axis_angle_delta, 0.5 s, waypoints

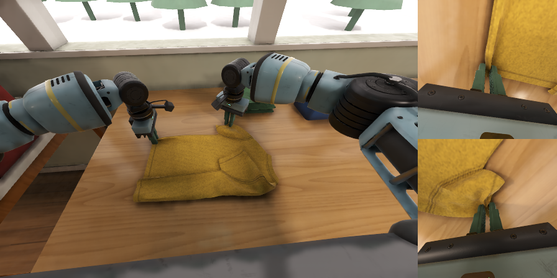R 636 -128 14, 0 0 -100, 61 79 0, 10. L 571 167 14, 1 -1 -100, -100 0 -1, 10. Base. Head -5 50. Camera 216 -7 419, 64 -6 -77, -9 -100 0

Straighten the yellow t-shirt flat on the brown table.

right position: -0.4 -0.6 -0.3; rotation: 0.16 0.99 0.03 0.5; gripper: 0.5
left position: -0.7 0.0 -0.4; rotation: 0.09 1.00 -0.03 0.5; gripper: 0.5
